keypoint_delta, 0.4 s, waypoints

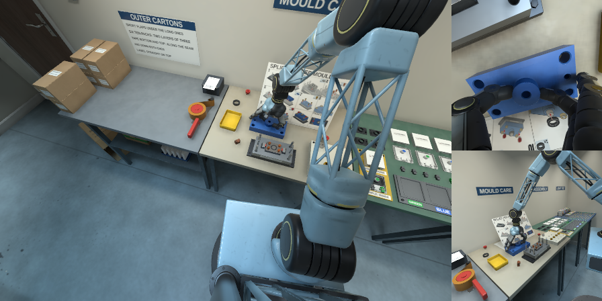R 248 777 654, -2 100 2, -77 -3 64, 43, tips 0 -35 159, 30 103 173, 0 31 160, -30 101 174. Base. Camera 788, 0 86 52, 100 0 0

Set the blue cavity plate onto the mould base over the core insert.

R500451496489500510512501491t500519491i500498501m500471485r500495502 B500500500
